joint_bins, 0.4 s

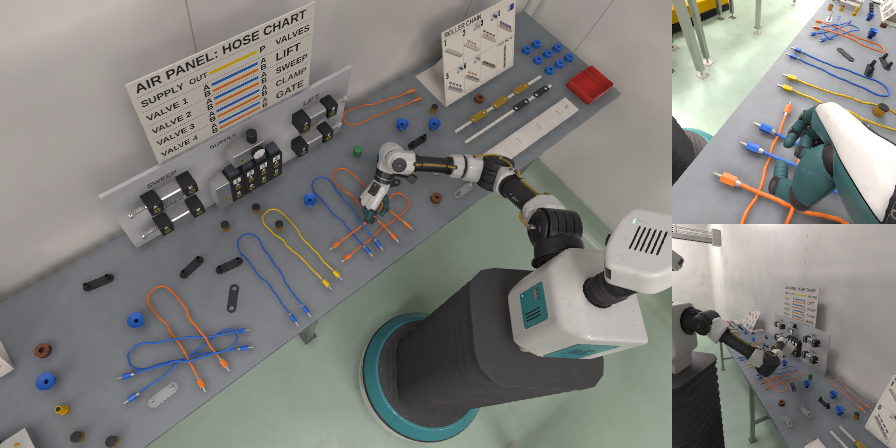R joints 1 55 94 95 -79 -35, 361 -379 949, -30 27 -91, 72 69 -3, 8, tips 18 31 106, 18 64 108, 6 43 74, -10 40 66, -21 39 60. Torso joints 462. Base. Camera 636 298 2301, -9 -43 -90, -99 -3 11

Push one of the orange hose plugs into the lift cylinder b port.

111 128 117 141 136 101 21 128 128 128 128 128 128 128 128 128 128 128 128 128 128 128 128 128 128 128
